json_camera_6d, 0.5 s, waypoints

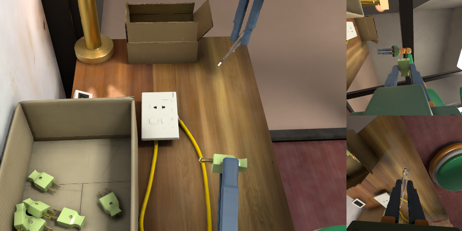R 134 -157 846, -19 81 56, 85 42 -32, 12. L 66 70 503, 10 -86 50, 1 -50 -86, 25. Camera 642, 1 -66 -75
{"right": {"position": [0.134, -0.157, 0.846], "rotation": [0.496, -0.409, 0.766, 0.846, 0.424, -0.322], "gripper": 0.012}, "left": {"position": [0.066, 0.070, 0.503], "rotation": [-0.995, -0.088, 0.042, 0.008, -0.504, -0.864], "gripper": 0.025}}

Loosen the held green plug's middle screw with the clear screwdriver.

{"right": {"position": [0.139, -0.103, 0.914], "rotation": [0.516, -0.413, 0.750, 0.838, 0.426, -0.342], "gripper": 0.000}, "left": {"position": [0.065, 0.071, 0.503], "rotation": [-0.995, -0.088, 0.040, 0.010, -0.503, -0.864], "gripper": 0.000}}
